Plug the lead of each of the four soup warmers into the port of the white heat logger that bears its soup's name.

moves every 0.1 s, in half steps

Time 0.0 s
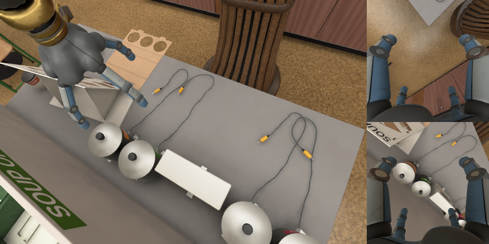C566 R432598318500600500589500454195t500390679i609500679m500609679r391500679e394541415 L661585317500600500411500546195t500610679i610500679m500390679r390500679e558519321

R499498504t500497498i498500500m500498500r502500500 L499498504
Rt500479488i491500502m500491502r509500502
R501498502t500476485i481500505m500481505r519500505
Rt500475484i481500505m500481505r519500505 L501498502
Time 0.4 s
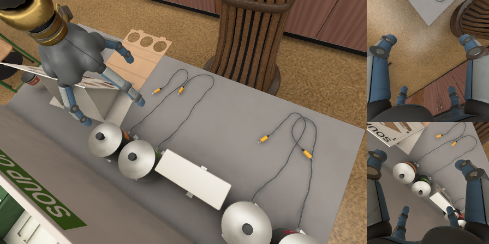C566 R432598318500600500589500454195t500373669i601500681m500601681r399500681e394541415 L661585317500600500411500546195t500610679i610500679m500390679r390500679e558519321

Rt500486489i481500504m500481504r519500504
Ri481500503m500481503r519500503
Ri481500502m500481502r519500502
Ri481500501m500481501r519500501
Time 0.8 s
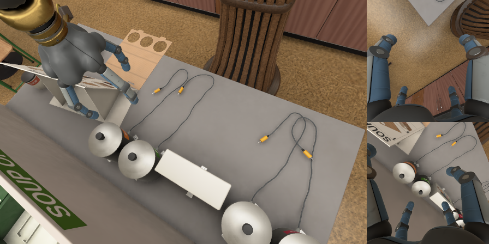C566 R432598318500600500589500454195t500359658i574500686m500574686r426500686e394541415 L661585317500600500411500546195t500610679i610500679m500390679r390500679e558519321

Ri482500500m500481500r518500500
Ri483500500m500481499r517500500
Ri485500500m500481498r515500500
Ri486500499m500481497r514500499
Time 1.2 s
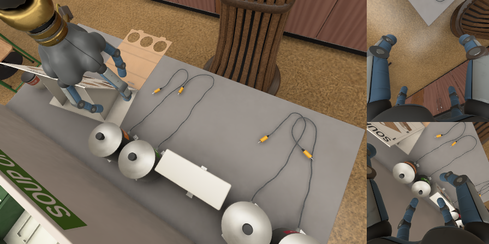C566 R432598318500600500589500454172t500359658i554500686m500551685r446500686e394541415 L661585317500600500411500546195t500610679i610500679m500390679r390500679e558519321

Ri486500499m500481496r514500499
Ri486500498m500482495r514500498
Ri486500498m500482494r514500498
R499498504i486500498m500483493r514500498
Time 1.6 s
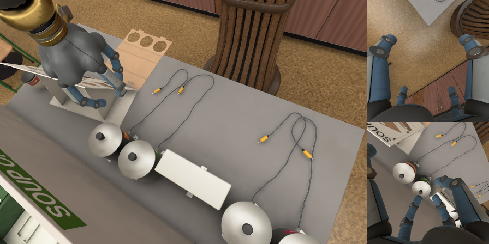C566 R432598318500600500589500454150t500359658i537500684m500528679r463500684e394541415 L661585317500600500411500546195t500610679i610500679m500390679r390500679e558519321

R500498506i487500497m500483492r513500497
Ri487500497m500484492r513500497
R499498504i487500496m500484491r513500496
Ri490500497m500485490r510500497
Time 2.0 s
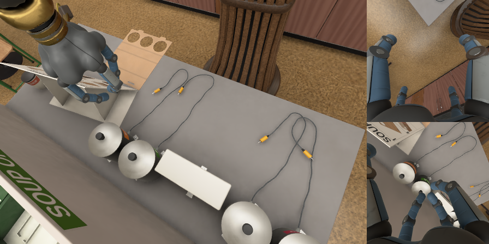C566 R432598319500600500589500454130t500359658i522500680m500509669r478500680e394541415 L661585317500600500411500546195t500610679i610500679m500390679r390500679e558519321

Rm500486489
Rm500486489 B499501500
Rm500487488 B492504503
Rm500488487 B480509509
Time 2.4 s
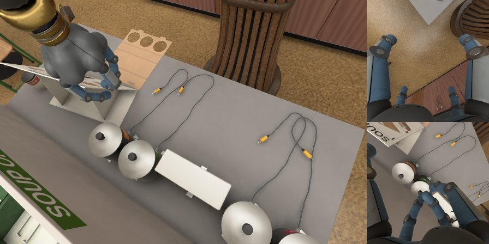C566 R434599319500600501589500455113t500359658i518500679m500492655r482500679e395541415 L663584319500600501411500545195t500610679i610500679m500390679r390500679e560519322

Rm500488487 B466515514
Rm500489486 B456520518
Rm500490486 B449523521
Rm500491486 B446524523
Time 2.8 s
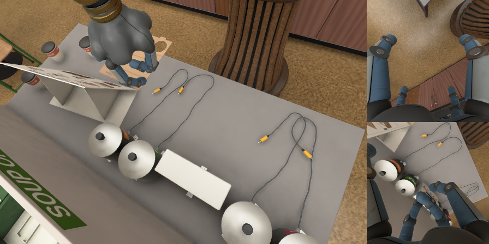C566 R461597327500600500592500460100t500359658i518500679m500479638r482500679e413541420 L690584341500600500408500540195t500610679i610500679m500390679r390500679e583519335

Rm500493486 B448524522
Rm500495489 B454521520
Rm500498491 B463517516
Rm500499493 B474511511
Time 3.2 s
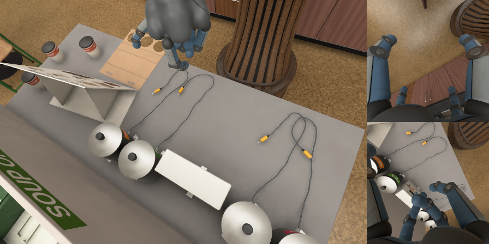C566 R484598335499600500594501465094t500359658i518500679m500473625r482500679e434541426 L712585360499600500406499535195t500610679i610500679m500390679r390500679e608519351

Rm500500494 B488505506
Rm500500494
Rm500501494
Rm500501495
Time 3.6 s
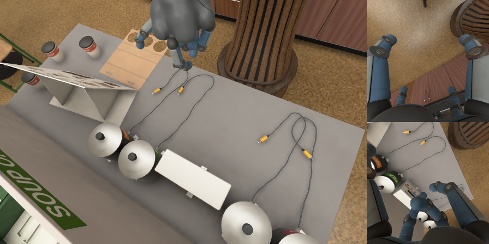C566 R486599335500600501594500466095t500359658i518500679m500473616r482500679e437541427 L713585362500600500406500534195t500610679i610500679m500390679r390500679e611519354

Rm500501496
R508490511
hold
hold
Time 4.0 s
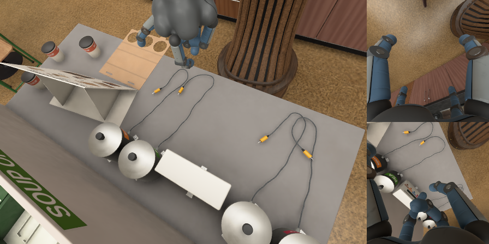C566 R488597336500600500594500466095t500359658i518500679m500474613r482500679e437541427 L715584364500600500406500534195t500610679i610500679m500390679r390500679e612519354

hold
hold
hold
R501498504
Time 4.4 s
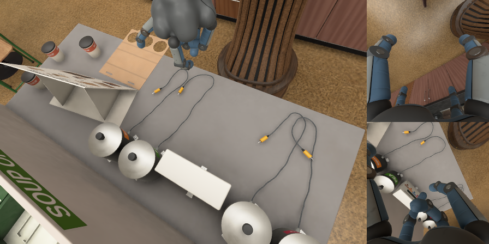C566 R487598336500600500594500466095t500359658i518500679m500474613r482500679e437541427 L714585363500600500406500534195t500610679i610500679m500390679r390500679e612519354

R504502501
R507510495498498502500
R512518488499496504500
R518526481499494506500
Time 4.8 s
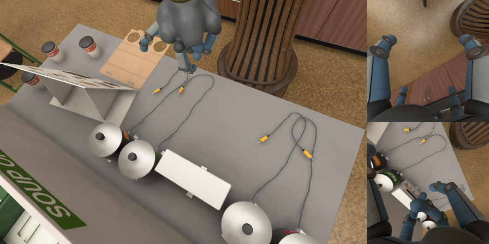C566 R489600334498600500594501467095t500359658i518500679m500474613r482500679e439542425 L715584363500600500406500534195t500610679i610500679m500390679r390500679e612519354

R523534477499492506500e533522465
R529540474499490508500e539528460
R534546471499490510500e547530459 Le496502501
R540552468498488512500e552534456
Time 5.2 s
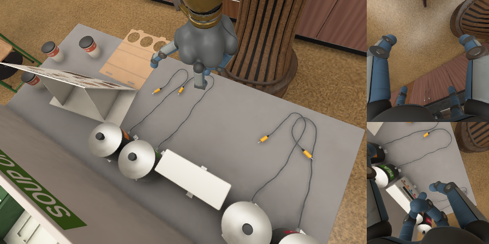C566 R496611326491600500596508475095t500359658i518500679m500474613r482500679e446547417 L715584363500600500406500534195t500610679i610500679m500390679r390500679e612519354

R544560468498488512500e556532456
R550566469498486514500e564538455
R554568468496484517500e569544456
R558570470497482519500e575542457
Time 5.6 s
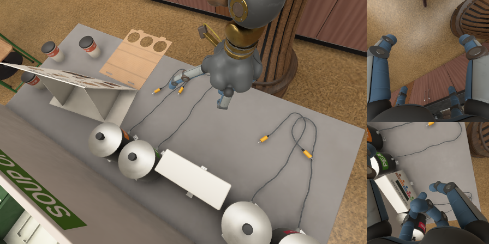C566 R507626319480598497597519486095t500359658i518500679m500474613r482500679e459555408 L715585363500600500406500534195t500610679i610500679m500390679r390500679e612519354

R561574471497480521500e581542458
R563574475497478521500e584540462
R566574479495478521500e582540468
R567572485495476523500e587546472
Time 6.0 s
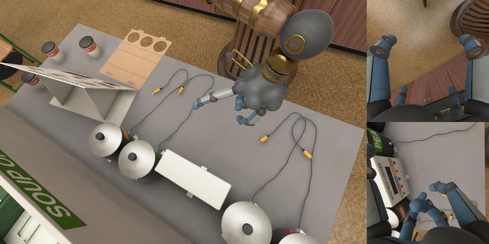C566 R520642312466594492594534501095t500359658i518500679m500474613r482500679e476563400 L715585363500600500406500534195t500610679i610500679m500390679r390500679e612519354

R567570487495476523500e589546475
R567568491495476523500e588544482
R568562495495476523500e589542486
R566558499495476523500e587540490
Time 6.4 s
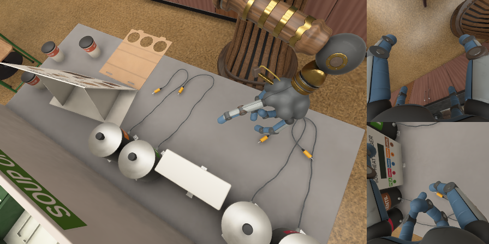C566 R535656309453587483585550517095t500359658i518500679m500474613r482500679e495572396 L715585363500600500406500534195t500610679i610500679m500390679r390500679e612519354

R563554501495474523500e582538495
R559548502495476521500e577536499
R555542504495478519500e571534502
R551536505495480519500e566532507
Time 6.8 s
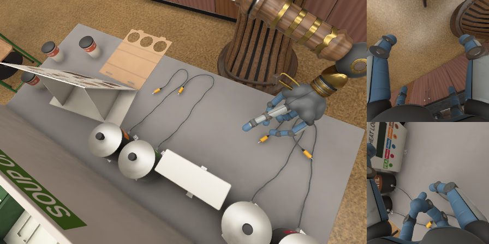C566 R547667309444578472572563529095t500359658i518500679m500474613r482500679e511579396 L715585363500600500406500534195t500610679i610500679m500390679r390500679e612519354

R547532506496480517500e563528505
R541526506496482515500e555524506
R533520507496486513500e546522508
R525516509495490511500
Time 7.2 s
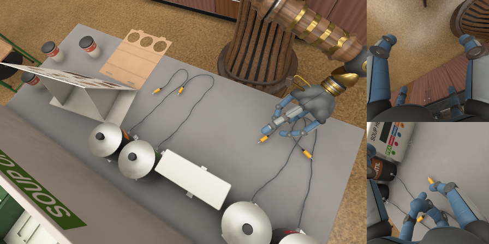C566 R556672309439570464561571535095t500359658i518500679m500474613r482500679e521584397 L715585363500600500406500534195t500610679i610500679m500390679r390500679e611519354

R519512507497492506500
R515506504499494504500
R506502503500496502500
hold
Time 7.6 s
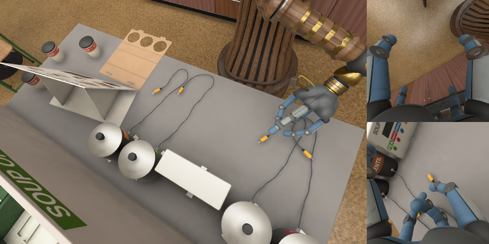C566 R558674310438568461557573537095t500359658i518500679m500474613r482500679e525586398 L715585363500600500406500534195t500610679i610500679m500390679r390500679e611519354

hold
R488502502
R478508499
R467518497
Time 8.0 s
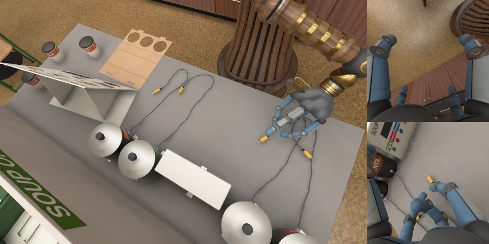C566 R555675309438568461557573537095t500359658i518500679m500474613r482500679e524587398 L715585363500600500406500534195t500610679i610500679m500390679r390500679e611519354

R465526495
R469534496498498498500
R477538497
R486536500
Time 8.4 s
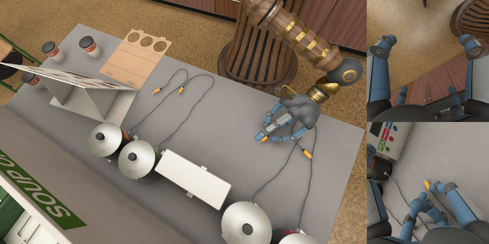C566 R549684308439569460557573537095t500359658i518500679m500474613r482500679e521590399 L715585363500600500406500534195t500610679i610500679m500390679r390500679e612519354

R492526501
R496516503
R498510502
R498508502i500502500
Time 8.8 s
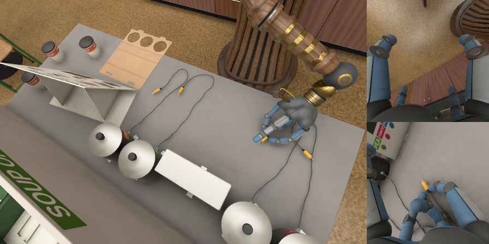C566 R549686307439568460557573537095t500359658i517497679m500474613r483498678e523593400 L715585363500600500406500534195t500610679i610500679m500390679r390500679e612519354

R498506502500500500500i500504501r499504501
Ri501507501r499506501
R499506504i501510501r498508502
Ri502512501r497510502
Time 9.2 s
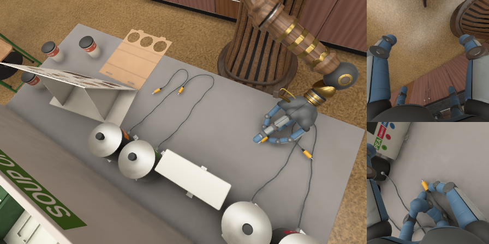C566 R549686307438568459557574537095t500359658i517498679m500474613r484499679e524593400 L715585363500600500406500534195t500610679i610500679m500390679r390500679e611519354

Ri503513501r496512502
R499508504
R499508506
R501506506
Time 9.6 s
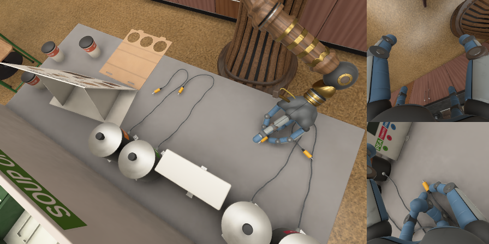C566 R548686307438567459557574536095t500359658i517501679m500474613r484502679e523593400 L715585363500600500406500534195t500610679i610500679m500390679r390500679e611519354

hold
hold
hold
R501506508
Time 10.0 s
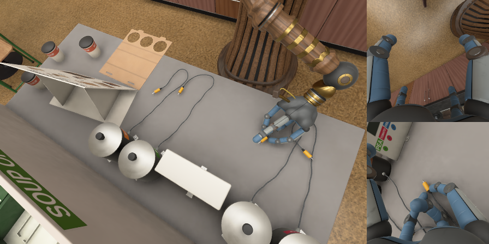C566 R548686307438567459557574536095t500359658i517502679m500474613r484502679e523592400 L715585363500600500406500534195t500610679i610500679m500390679r390500679e611519354

R501504508
hold
R503504506
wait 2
Ri489496497r512496496
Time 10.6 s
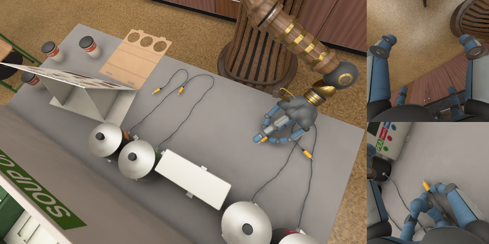C566 R548685307438567459557574537095t500359658i517504679m500474613r483504679e523592400 L715585363500600500406500534195t500610679i610500679m500390679r390500679e612519354

Ri483496491r517496491
Ri485497491r515497491
Ri490499493r510499493
hold
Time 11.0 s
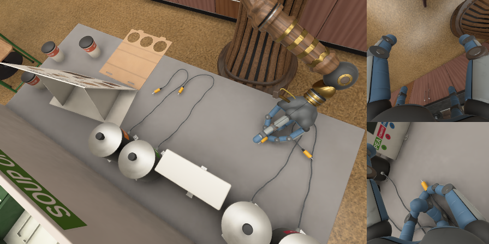C566 R549686307439568460557573537095t500359658i510500676m500474613r491500676e523593400 L715585363500600500406500534195t500610679i610500679m500390679r390500679e612519354

Ri491500494r509500494
hold
hold
hold
Ri484500489r516500489
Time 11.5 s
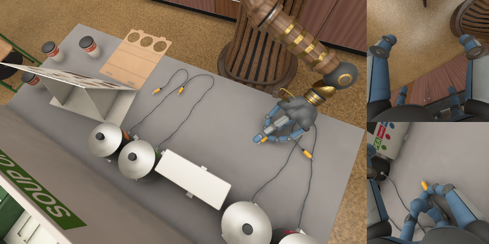C566 R549686307439568460557573537095t500359658i510500676m500474613r491500676e523593400 L715585363500600500406500534195t500610679i610500679m500390679r390500679e612519354

hold
hold
hold
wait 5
R497484505
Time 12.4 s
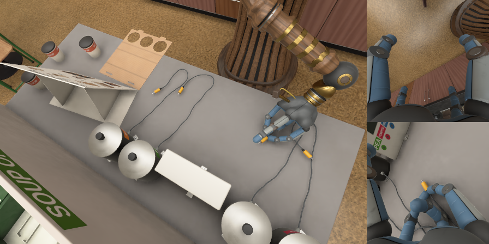C566 R549686307439568460557573537095t500359658i510500676m500474613r491500676e523593400 L715585363500600500406500534195t500610679i610500679m500390679r390500679e612519354

R493466505
R482450504500498500500
R469440506500496500500e442466490
R443436510500492500500e412460492
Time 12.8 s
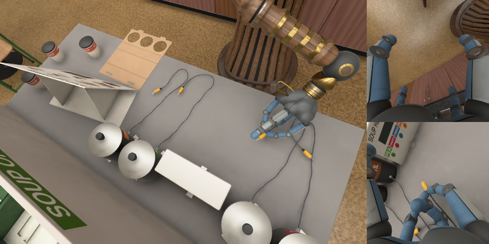C566 R544675308440568458556573538095t500359658i510500676m500474613r491500676e513588398 L715585363500600500406500534195t500610679i610500679m500390679r390500679e612519354

R423442515502486498500e385462502
R407456517502482498500e375468514
R399466516502480500500e378470523
R397478514502480500500e385472530
